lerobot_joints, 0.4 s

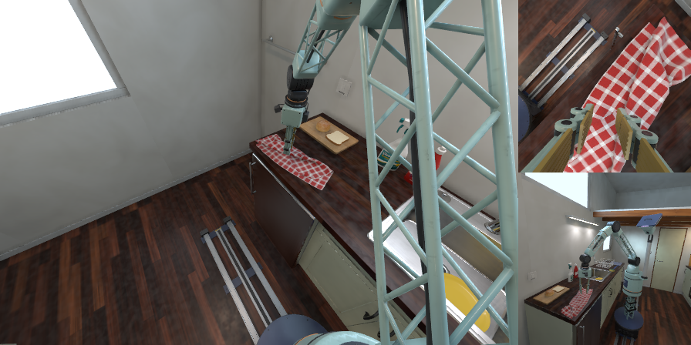R joints -23 44 95 1 40 -65, 790 332 281, 1 1 -100, 100 -3 1, 41. Torso joints 220. Base. Head 19 48. Camera 54 235 907, 63 21 -75, 32 -95 0
{"j1.pos": -23.4, "j2.pos": 43.9, "j3.pos": 95.4, "j4.pos": 0.7, "j5.pos": 39.9, "j6.pos": -65.2, "grip.pos": 23, "t1.pos": 220.1, "forward.pos": 0.0, "left.pos": 0.0, "turn_left.pos": 0.0, "pan.pos": 18.9, "tilt.pos": 48.4}

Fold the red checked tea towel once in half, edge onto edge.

{"j1.pos": -18.8, "j2.pos": 40.8, "j3.pos": 105.7, "j4.pos": 0.0, "j5.pos": 33.6, "j6.pos": -68.7, "grip.pos": 23, "t1.pos": 220.0, "forward.pos": -0.1, "left.pos": -0.1, "turn_left.pos": 0.0, "pan.pos": 18.9, "tilt.pos": 48.4}
